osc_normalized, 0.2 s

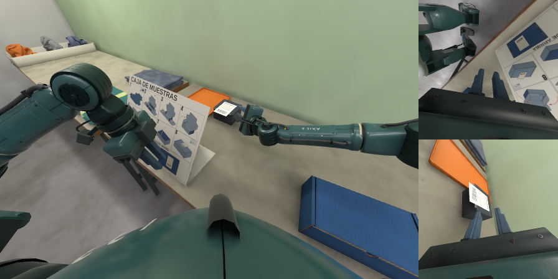R 635 -92 135, 91 34 -24, 32 -19 93, 30. L 313 152 196, 0 -34 -94, 100 0 0, 20. Base. Head 4 46. Camera 110 6 497, 69 5 -72, 7 -100 0

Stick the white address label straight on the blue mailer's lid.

[0.070, 0.182, -0.148, -0.033, -0.056, -0.005, 0.45, 0.000, 0.000, 0.000, 0.000, 0.000, 0.000, 0.64, 0.000, 0.000, 0.000, 0.000, 0.000]
